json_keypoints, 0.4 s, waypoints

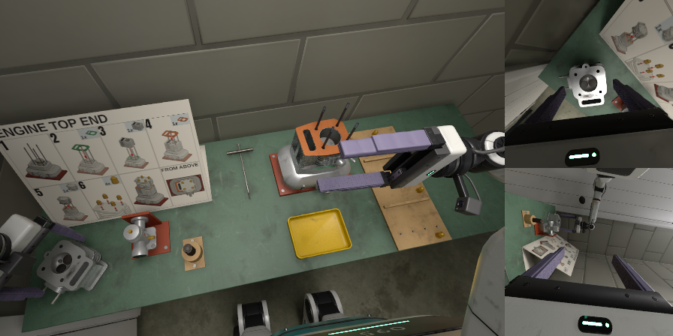R 362 -24 341, 1 100 0, 0 0 100, 118. L 322 550 95, 0 0 -100, 83 -55 0, 118. Base. Camera 204 136 708, 44 -7 -90, -14 -99 1
{"right": {"points": [361.1, -143.9, 341.0, 361.9, -24.2, 271.5, 362.1, -23.6, 409.6]}, "left": {"points": [322.5, 550.0, 215.4, 379.8, 512.2, 95.3, 265.0, 588.2, 95.5]}, "base": [0.0, 0.0, 0.000]}

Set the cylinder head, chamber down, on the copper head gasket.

{"right": {"points": [360.7, -144.0, 341.3, 361.7, -24.4, 271.5, 361.9, -23.5, 409.6]}, "left": {"points": [322.5, 549.6, 189.5, 379.9, 511.8, 69.4, 265.1, 587.8, 69.6]}, "base": [-0.2, 0.0, 0.000]}
